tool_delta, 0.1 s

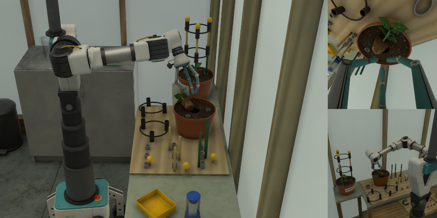R 148 1054 1866, 34 81 -47, 89 -11 44, 29, tips 0 -21 199, 18 10 198, -19 11 198. Base. Camera 2074, 0 52 85, 100 0 0

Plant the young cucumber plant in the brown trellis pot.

R508501496498482507505t500497501i503501501m498500501
